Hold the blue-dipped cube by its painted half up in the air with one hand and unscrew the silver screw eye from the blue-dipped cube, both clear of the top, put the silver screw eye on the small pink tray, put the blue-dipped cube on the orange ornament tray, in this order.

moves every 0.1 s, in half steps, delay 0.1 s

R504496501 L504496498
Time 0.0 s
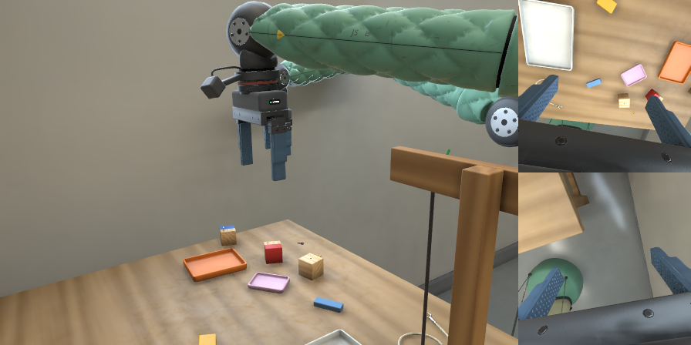C514 R511563559500600500458500591110e613495635 L498540417500600500458500591110e608503356

R508494496499496502500
R511492489496490505497
R519488479494482508500
R525484471490472510493
R532484462489464514500
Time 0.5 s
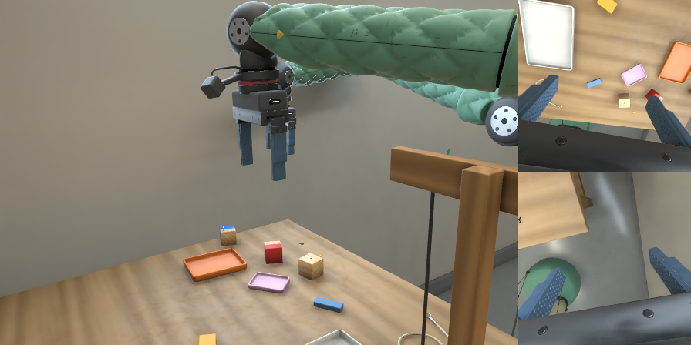C514 R514561555496600495446502584103e615500638 L497540417500600500458500591110e608503356

R538486454487456517496
R543494440485450523500e515540519 L503498500
R541504430482450527500e516528515
R535518418480448530495e506540512
R521532407476450532500
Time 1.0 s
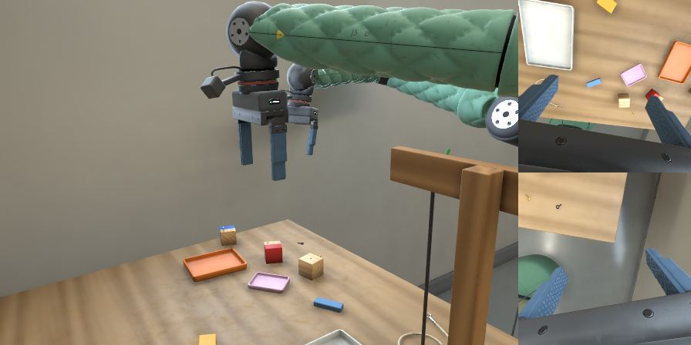C514 R523562539481595476416497554094e621508644 L498540417500600500458500591110e608503356

R504542400474452528496
R483544404474460521500
R467544412476464512496 L503498500
R459534428481470505500e415686470
R457526447487476500500
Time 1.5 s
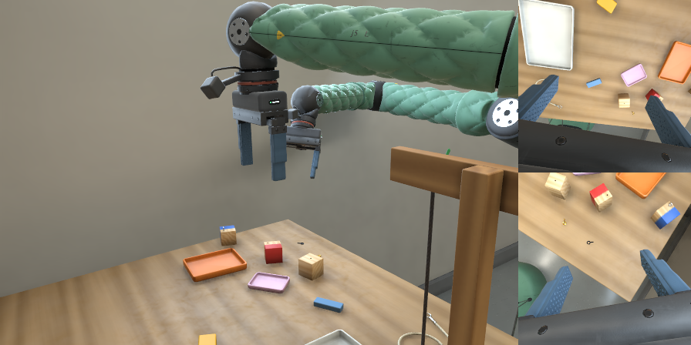C514 R517573517480584449403491523086e608540642 L497540417500600500458500591110e608503356

R454516455488480499495
R438522465488476493500 L505494496
R420522479487470490496
R407526497487468487500
R401526514484470488496
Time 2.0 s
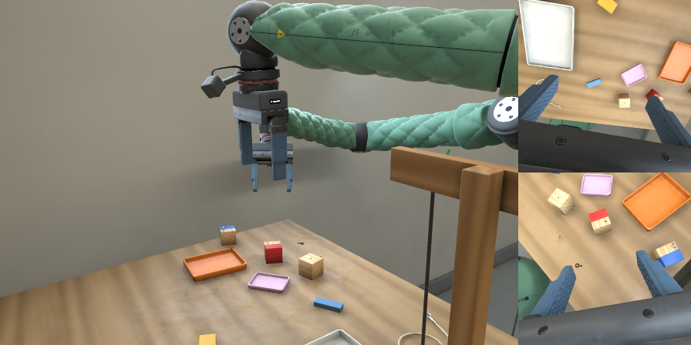C514 R499580509499578438400499499077e590572625 L497540417500600500458500591110e608503356

R407524529482476491500 L506496499
R415526535482482497500
R429530534484490501500 L507494498
R441532528488498503497
R453530522490500503500
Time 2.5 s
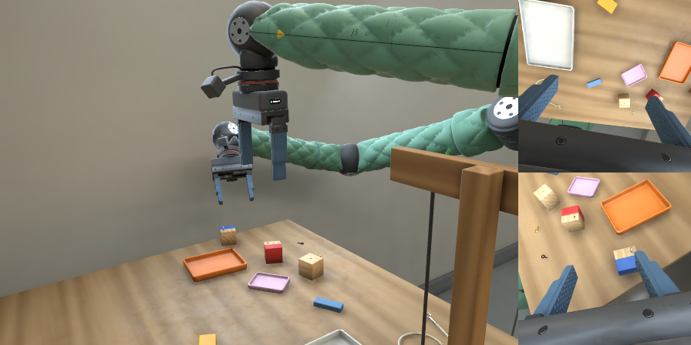C514 R479587516513568428401502484070e581583612 L498540417500600500458500591110e608503355

R461522521490498503500
R479510511494498501500
R494500505 L504498498
hold
hold
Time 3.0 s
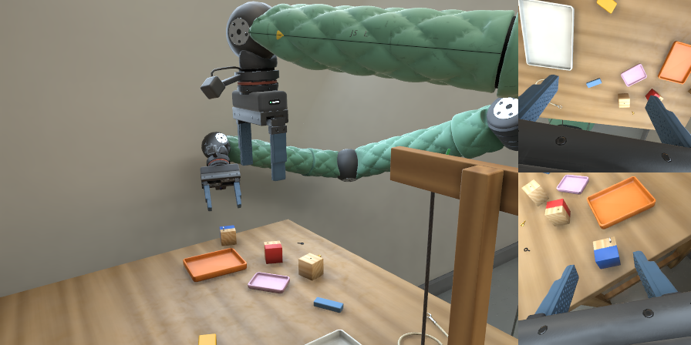C514 R472592519513564424401500483070e578587608 L497540417500600500458500591110e608503356

hold
R502496501
hold
R503492502
R504492501
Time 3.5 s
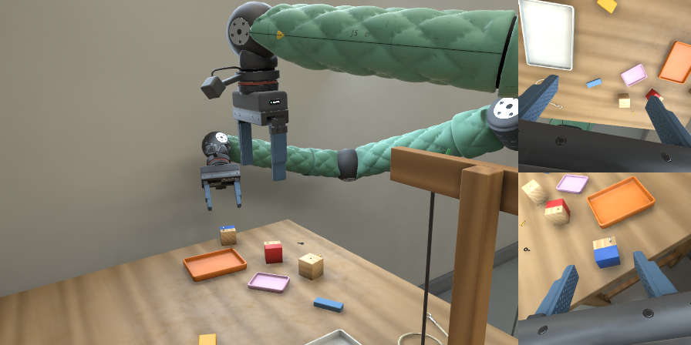C514 R471591520513564425401500483070e578587608 L498540417500600500458500591110e608503356

hold
L503496500
hold
R501498498
R504506495
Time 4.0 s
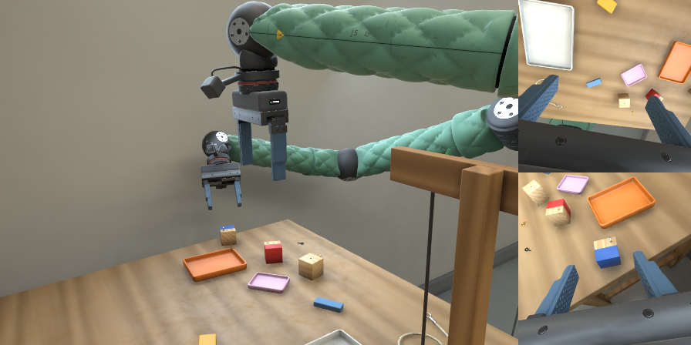C514 R472591520513564425401500483070e579586608 L497540417500600500458500591110e608503356

R505516491500498500496
R505528486e492516481
R503538482500498500492e492516481
R505542481e493522480
R504540478
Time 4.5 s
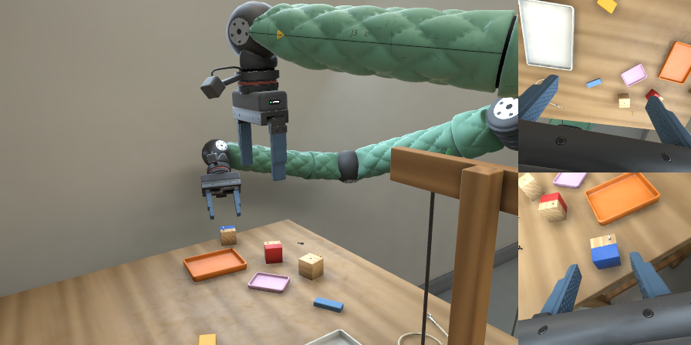C514 R472598517514564425402500482062e579588607 L497540417500600500458500591110e608503356

R505532476
R507524478500500500497
R507516480
R505512484
R505506486
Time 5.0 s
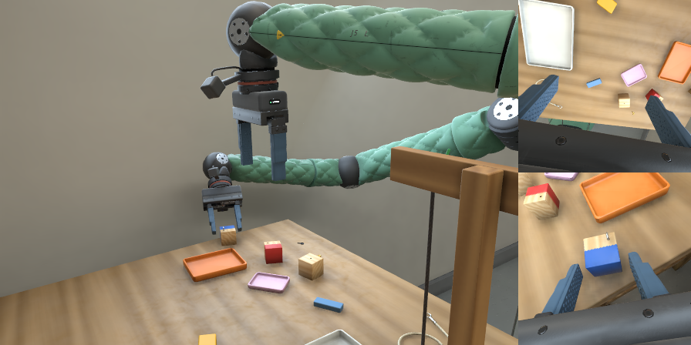C514 R473607511514564425402501482059e579593604 L497540417500600500458500591110e608503356

R505502491
hold
R503498500
R503496500499500502460
R503496500499500502460
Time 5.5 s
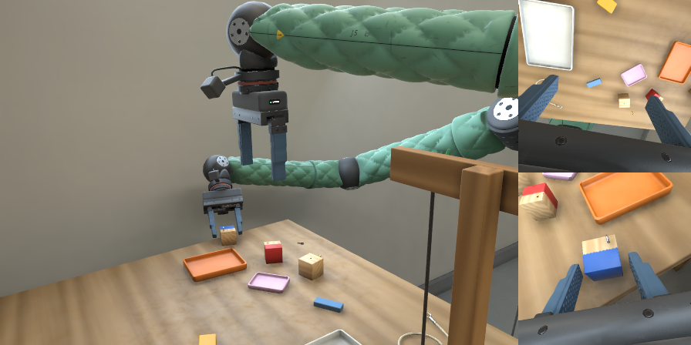C514 R473608510514564424402500482059e579594604 L497540417500600500458500591110e608503356

R503496500502500501460
R503496500502500501490
R503496500500500500490
R503496500500500500490
hold
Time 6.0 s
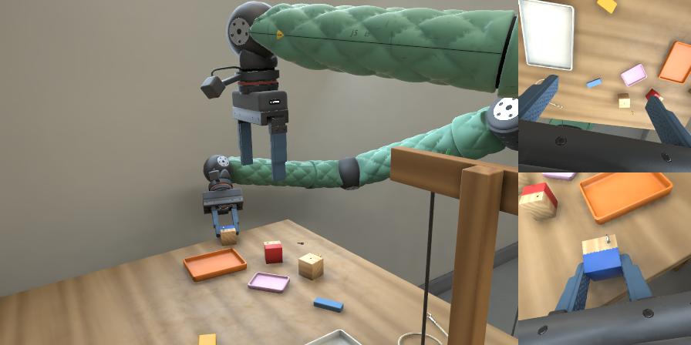C514 R473607510514564425402500482039e579594604 L497540417500600500458500591110e608503356

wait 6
R504496498
hold
hold
hold
R503488500
R503478500 L504498501500500500495
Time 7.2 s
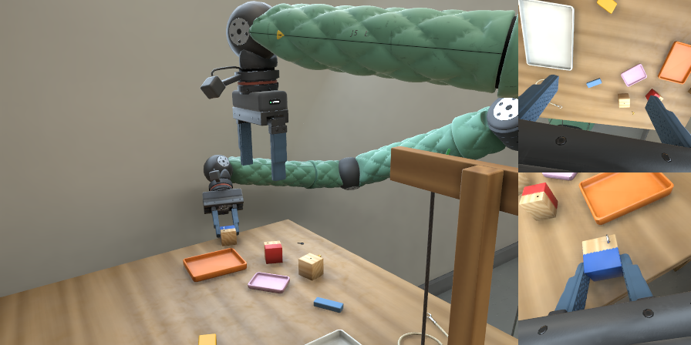C514 R473607510514564425402500482039e579593604 L497540417500600500458500591110e608503356

R503466500 L503502510500502503500
R502456497 L500510523501504506488
R506448489500500503500 L497520540501506508500
R510444477501500506500 L495528556503508512483
R516448462501500511500 L492538572503510515500e477528533
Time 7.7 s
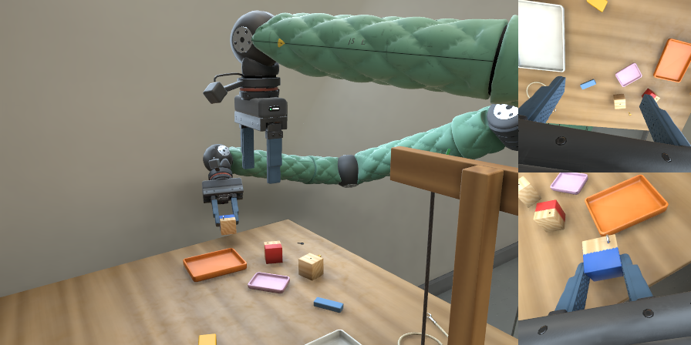C514 R474597508513565425402498482039e577591604 L496544425495600501461497592077e607505357

R521452446503500515500 L490546588504512518483e474528541
R528458431504500518500 L488552597503514520500e469536547
R532466419504502521500 L488552597503514520486e472538546
R535472411505502524500 L489552593503514520500
R535476416505500524500 L488550584501512518489
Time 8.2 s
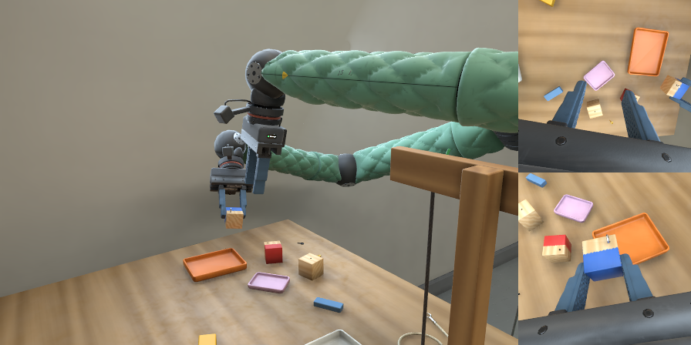C514 R481588489501569428403482482039e575590602 L493558449479598504474490596046e602511365

R531476423503500522500e485510473 L489550577502510517500
R526480437502502517500e484506475 L489546567502510514494
R519484452503500512500 L491538551501508511500
R516488467501500508500 L492532540501506508497
R509492482501500506500 L493520525500504507500
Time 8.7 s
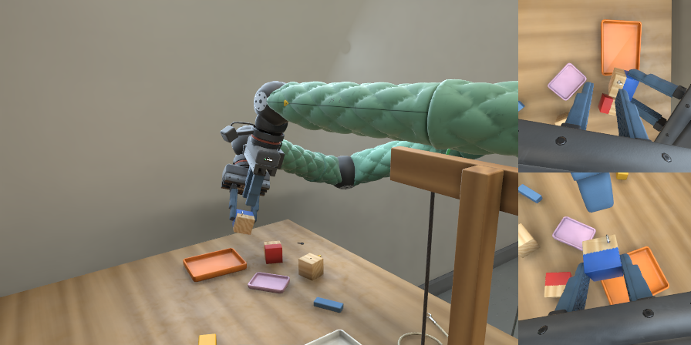C514 R486584475491571430406470482039e573591598 L489569465469595507482487598026e598517371

L498514519501502506500
hold
L502500501
hold
hold
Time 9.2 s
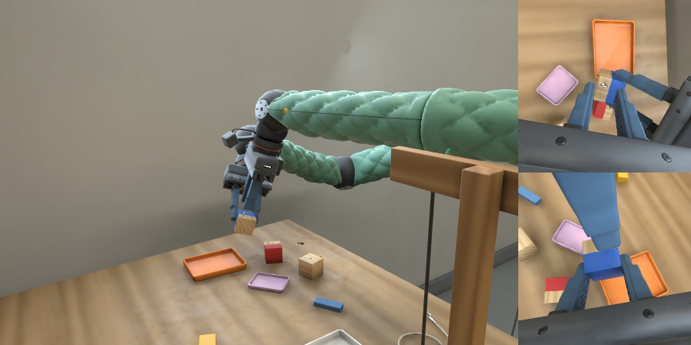C514 R486584474490571430407468482039e572591598 L488572468467594508484486598026e597519374

hold
hold
L506494499
L507492498e495504514
hold
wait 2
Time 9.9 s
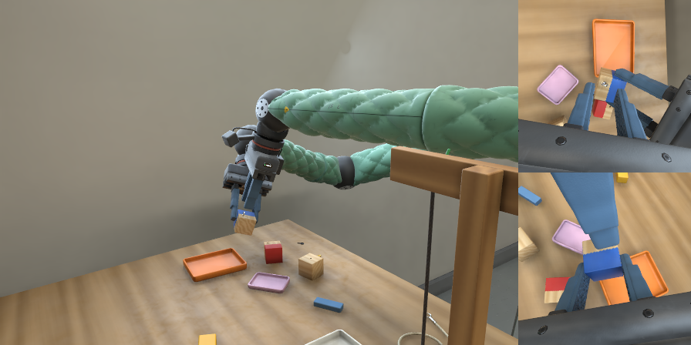C514 R486584474490571430407468482039e572591598 L489572468467594508484486598026e597518373

hold
L503500500
L500504500500500500497
L498510499
L496514499500502500500
L496516499499502502497
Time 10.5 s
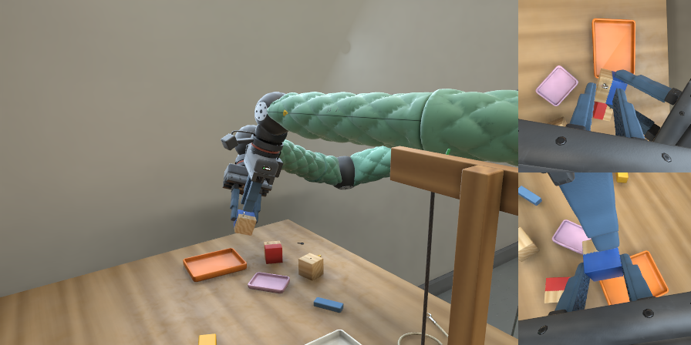C514 R486584474490571430407468482039e572591598 L488574468467594508484486598023e597520374

L497516500499502502496
L497510500
L498506499
L501502498
hold
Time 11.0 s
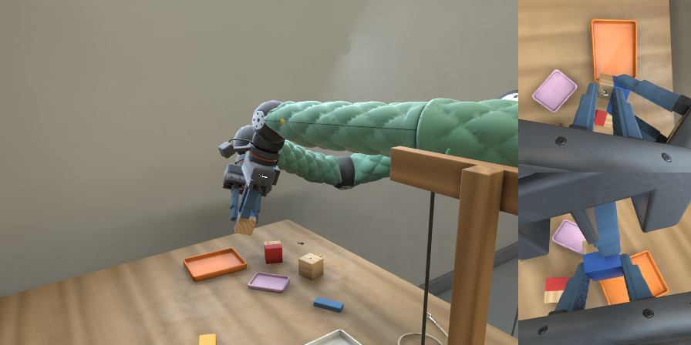C514 R486584474490571430407468482039e572591598 L486578468466594508485487598019e596522375

hold
L503496500500500500481
hold
hold
hold
hold
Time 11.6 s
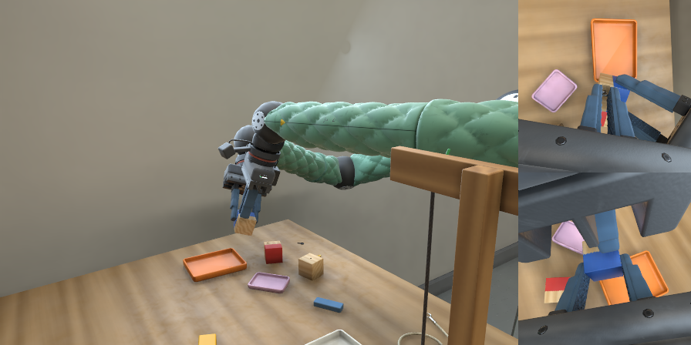C514 R486584474490571430407468482039e572591598 L486578468467594508485487598008e596522375

hold
R503496500499502502500 L504496498510474497500e495508516
R503496500497504500500 L503496500521444496500
R504496501497508500500 L503496500529418495500
R506496499497508500500 L503496500533402493500e493520515
R506496499497510500500 L504496498537394491500e493518515
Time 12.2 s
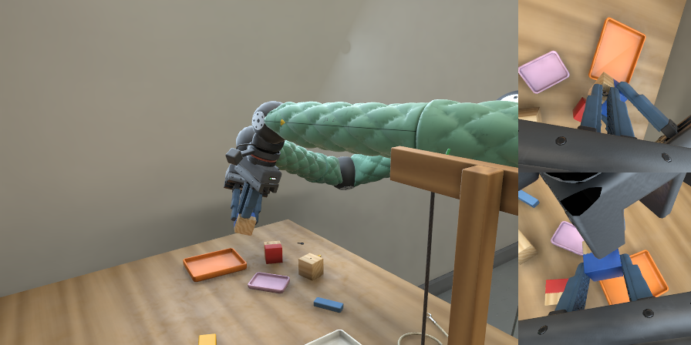C514 R486584474487570429406468486039e573591599 L486578468466594508445474579008e596522375

R504496498497510500500 L502496497539390492500
R504498498497508500500 L502498497539392492500e495516514
R504496498496508502500 L501496498539394492500
R504496501496508502500 L503496500532410494500
R506496499497506500500 L504496498524428495500
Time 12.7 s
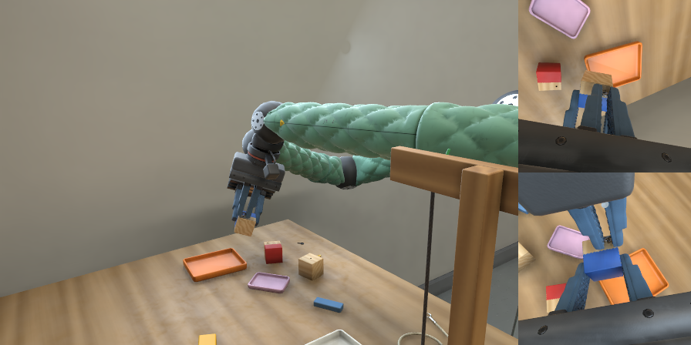C514 R487584473480567429406467495039e575592601 L486578468467594508406468490008e596524375

L502496497514458498500e493512515
L501496498506484499500
hold
hold
L503496500499500502511
hold
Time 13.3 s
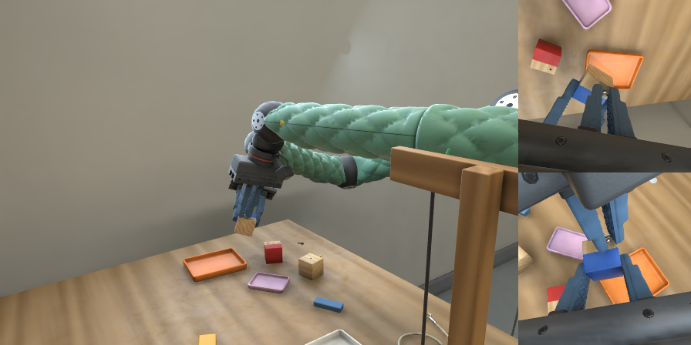C514 R487584473479567429406467497039e576592602 L486578468467594508411472464008e596524375

hold
hold
L504496498500504500500
R502496501500498500500 L504496498490528503500
R500496500503496500500 L501496498481556505500
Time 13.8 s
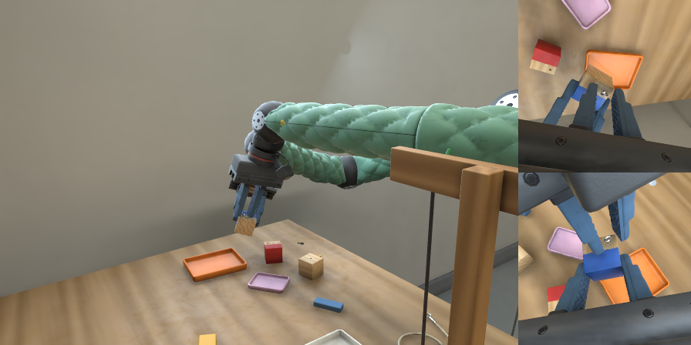C514 R487584473479567428406467497039e576592602 L486578468467594507411471465019e596524375

R501494498503494500500 L503496500472582506500e494506518
R503494500503492500500 L503496500465600509500
R503496500503490500500 L503496500463606509500e495500519
R502496501503490500500 L503498500460608510500
R500496500503490500500 L503496500460608510500
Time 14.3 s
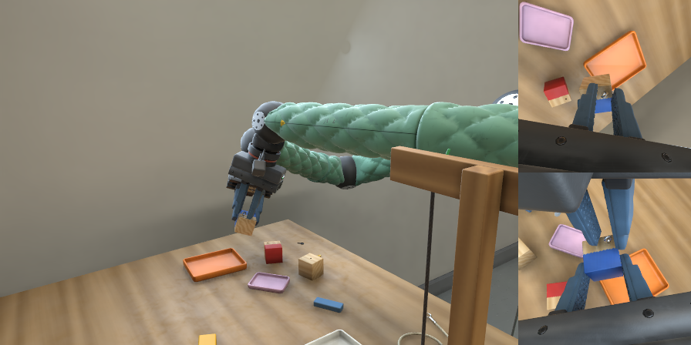C514 R487584474484568429406467490039e574591600 L486578468467594508415466540019e596523375

R500494500503492500500 L504496498461610508500e493512515
R501496498506492499500 L502496497461610508500
R503496500506492499500 L502496497461610511500e493508515
R503496500503490500500 L503498500461610511500
R500494500503490500500 L503496500461608508500e495504519
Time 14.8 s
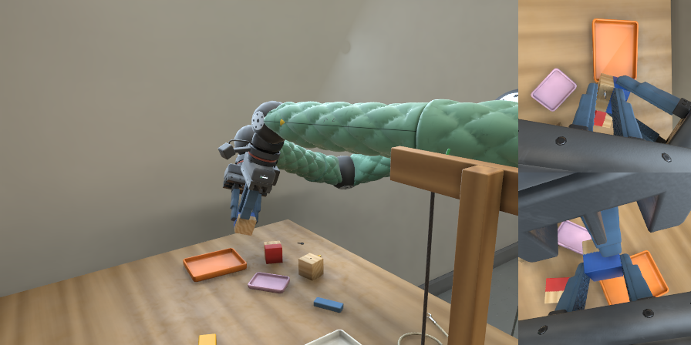C514 R486584474490571430407469481039e572591598 L486578468466594508492489599019e596522375

R500494500503490500500 L504496501461608508500
R500494500503492500500 L503494500460610510500e494508518
R500494500503492500500 L503496500461608511500
R501494498503490500500 L503494500460610510500e494508518
R501496498503490500500 L504498498461610508500
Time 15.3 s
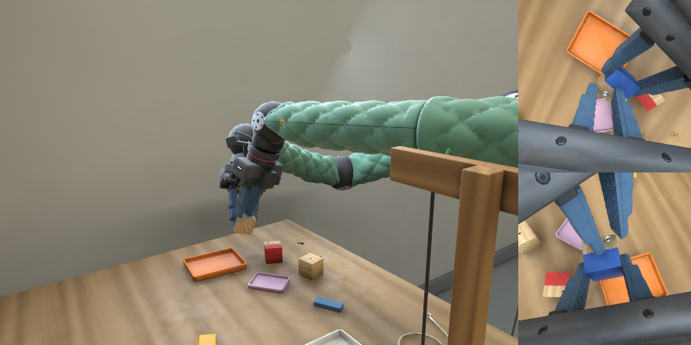C514 R486584474496573431409470473039e570590595 L486578468466594508577523559019e596521375

R502496501504492501500 L503496500461610508500e495504519
R502496501506492499500 L503498500463606509500
R503494500504490498500 L503494500461608511500
R501494498503490500500 L504496498463608509500e493510515
R500496500503492500500 L504496498460610510500
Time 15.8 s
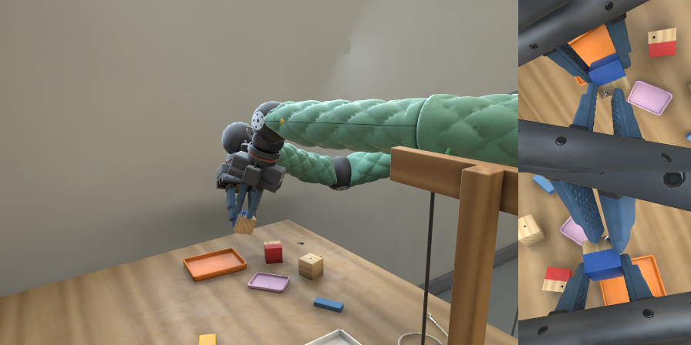C514 R486583474503575434411472464039e568589592 L486578468467594508586534461019e596520375

R500496500503492500500 L503496500461608511500
R501494498503490500500 L503498500460610510500e492518517
R501494498503490500500 L502498497461610508500e494508518
R501494498503492500500 L504496498461610508500
R500496500503492500500 L503496500463606509500
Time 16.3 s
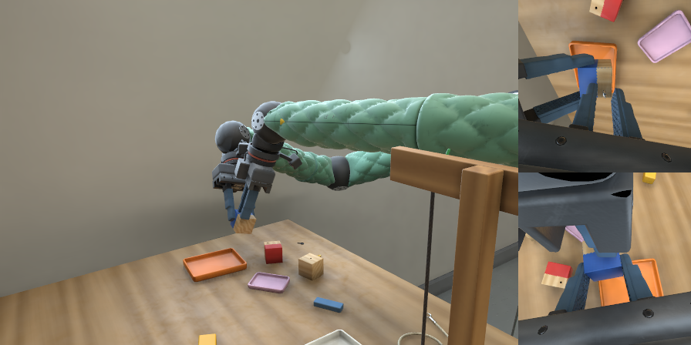C514 R485583474509577436414473456039e565588589 L486578468467594508498507400019e596519375

R500496500503492500500 L503494500467594510500e493510515
R503496500503494500500 L503496500472578506481
R503494500503496500500 L504496498482550504500
hold
hold
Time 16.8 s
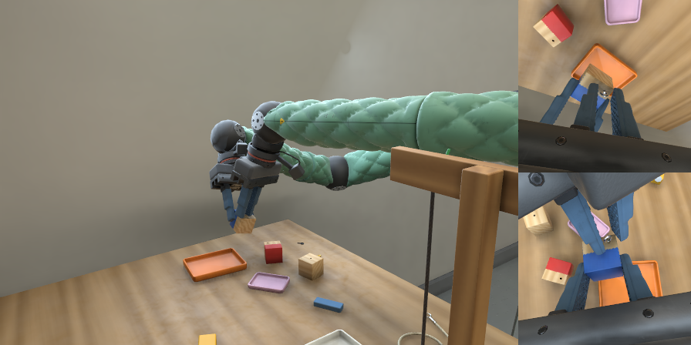C514 R485583474513578439417475451039e564588587 L486578468467594507438484423009e596519376

hold
R503496500499502502500 L503496500508478499500
R503496500499504502500 L503496500518450496500
R504496501497506500500 L503496500528422494500e495512516
R506496499497508500500 L504496498533404493500
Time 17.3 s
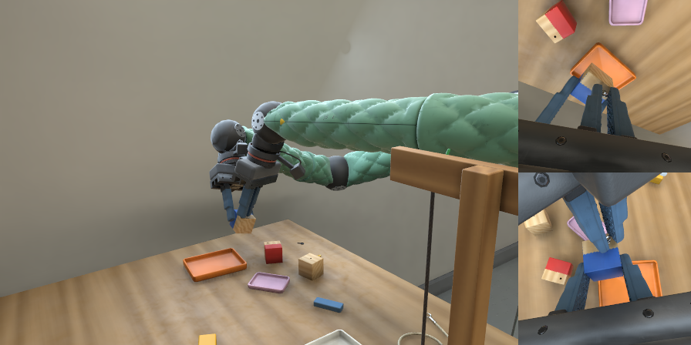C514 R485583474512578438416474452039e564588587 L486578468467594508450489414008e596520375

R506496499496510502500 L504496498539392492500e493512515
R503496500496510502500 L503496500539390492500
R503496500497508500500 L503496500539390492500
R504496501497508500500 L503496500537392491500e492518517
R504498498497510500500 L504496498540390490500
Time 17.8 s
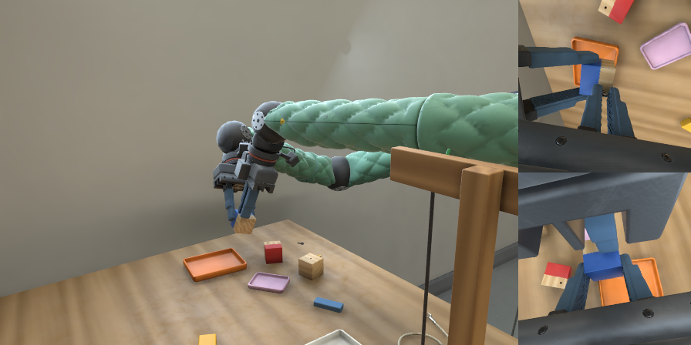C514 R485583474506576435413473459039e567589591 L486578468466594508547524415008e596520375

R506496499496510502500 L504496498539390492500e493512515
R506498499496510502500 L504498498539390492500
R503496500496510502500 L503494500539390492500e494510518
R504496498497508500500 L502496497540390490500
R504496498497508500500 L502496497540390490500e492512517
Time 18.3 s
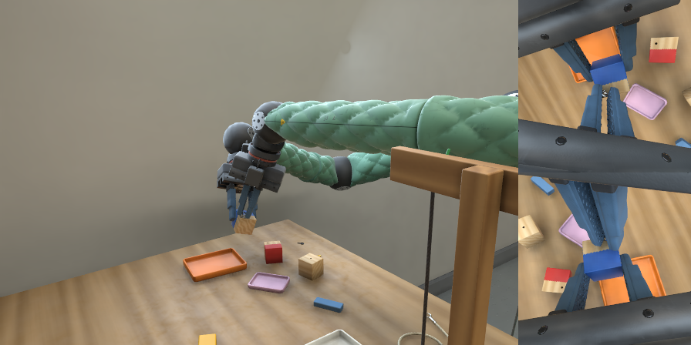C514 R486584474500574433410470467039e569590593 L486578468466594508594534492008e596520375

R506498499497510500500 L504496498537392491500
R504496501496510499500 L503496500537392491500
R504496501497510500500 L503496500539388492500e492520517
R504496498497508500500 L502496497539390492500
R506496499497508500500 L504494498539390492500e493514515
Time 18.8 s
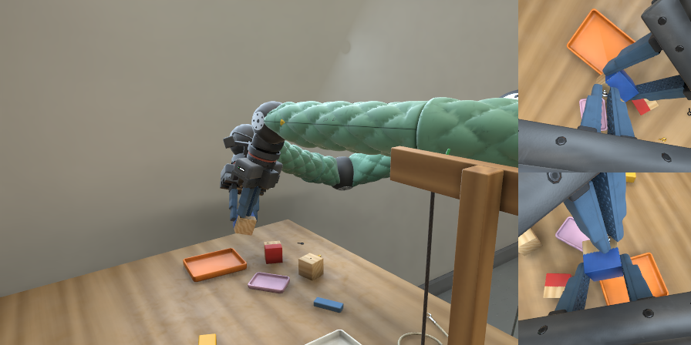C514 R486584474494572431408469476039e571591596 L486578468467594508556513582008e596521375

R506496499497508500500 L504496498537392491500
R504496501496510502500 L503496500539390492500e494510518
R503498500496510502500e505504504 L503496500539392492500
R504496498497510500500 L501496498539392492500
R506496499497508500500 L504494498537392491500
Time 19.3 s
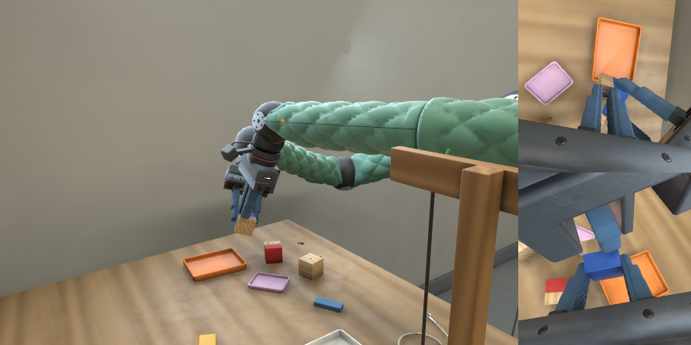C514 R486584474488569429407468485039e573591599 L486578468467594508461479589008e596521375

R506498499497508500500 L504498498537390491500e492522517
R503498500497510500500 L501496498539390492500
R504496498499510502500 L501496498539392492500e493516515
R506498499499508502500 L504498498536400492500
R504496498497506500500 L504494498529416495500
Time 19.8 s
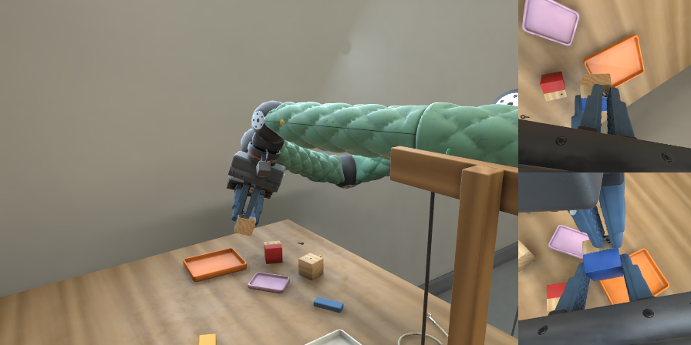C514 R487584473481568429406467494039e575591601 L486578468467594508406467498008e596524375

R504496498497504500500 L504496498518444496500e494510518
R503496500 L503496500510474497500
L503494500503494500500
hold
L502496497500500500511
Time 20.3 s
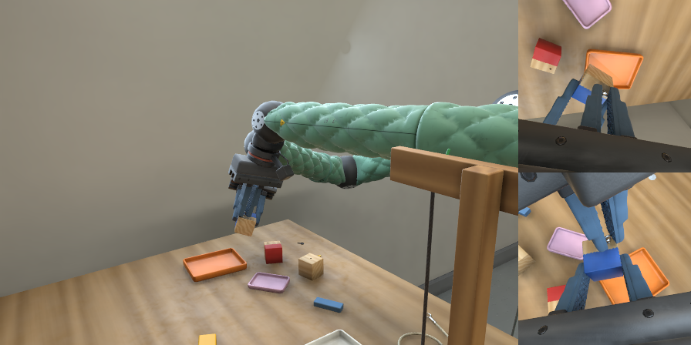C514 R487584473479567428406467497039e576591602 L486578468467594508411471464008e596524375

L504496498500500500500
L503496500
hold
hold
R503496500502498501500 L504498498493518502500
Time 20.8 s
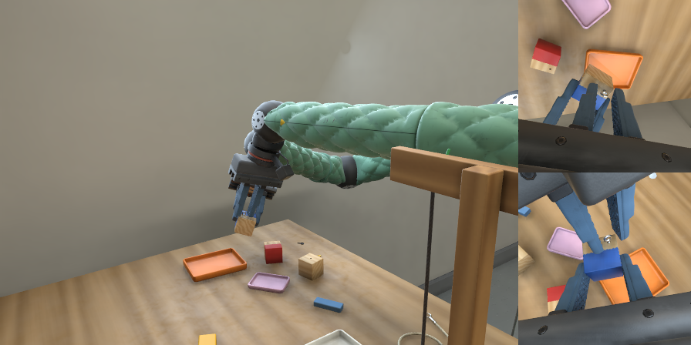C514 R487584473479567428406467497039e576591602 L486578468467594508411472464019e596524375

R503496500502496501500 L504498498485544503500
R503496500503494500500 L503496500475572506500e494506518
R501496498503492500500 L503496500467592507500
R501494498503492500500 L503496500463606509500
R500494500503492500500 L503498500461610508500e495512516
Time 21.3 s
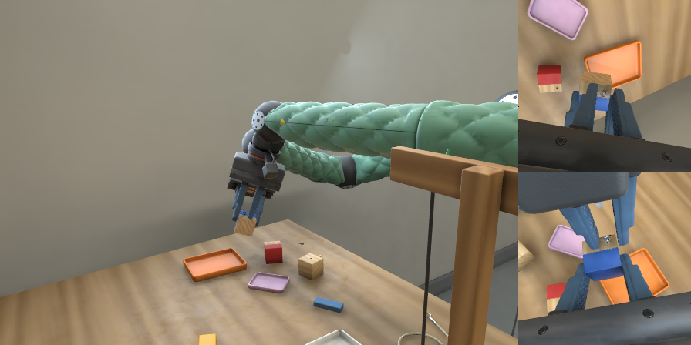C514 R487584473483568429406467491039e574591600 L486578468467594507409466522019e596523375

R502494501503490500500 L501496498460610510500
R503494500503490500500 L503496500461608511500e495504516
R503496500504492498500 L504498498463608509500
R501496498504492498500 L502496497461608508500e495508516
R500496500503490500500 L503496500461608508500
